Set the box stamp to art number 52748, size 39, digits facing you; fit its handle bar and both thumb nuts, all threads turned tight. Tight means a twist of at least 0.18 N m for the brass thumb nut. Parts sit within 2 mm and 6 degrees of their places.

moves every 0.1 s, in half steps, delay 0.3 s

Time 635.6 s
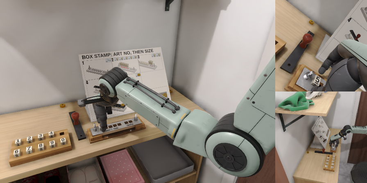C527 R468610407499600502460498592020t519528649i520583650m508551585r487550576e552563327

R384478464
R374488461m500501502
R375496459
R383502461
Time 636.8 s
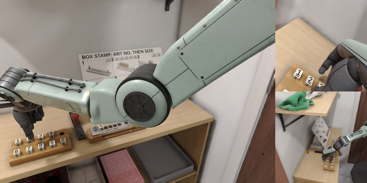C527 R408610388500600502460498592019t519529649i520583650m508552589r487548580e505539334

hold
hold
hold
R502514501t500501500i500498500
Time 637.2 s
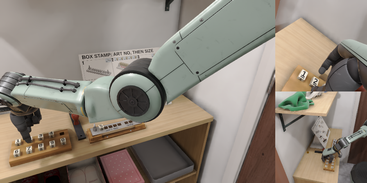C527 R408611388499600502460498592019t519529649i520583650m508552589r487548580e504538334

R502526501t500504500i500495500
R502522501t500505500i500494500
R500510500i500494500
Rt500504500i501494500
Rt500504500i501494500
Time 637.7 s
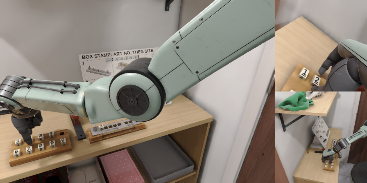C527 R408615389499600502460498592014t520532649i520579650m508552589r487548580e504538334

Rt500504500i501494500
Rt500504500i500499500
Rt500504499i500495498
Rt501509498i502490497m500500497r500500497
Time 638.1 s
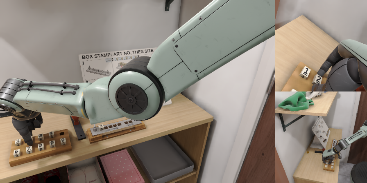C527 R408615389499600502460498592008t519535649i521574651m508552589r487548580e504537334

Rt501513496i502486495m500500496r500500496
R500500500i502487496
R500492500t501513496i502486496m500500496r500500497
R500482500m500500496r500500497
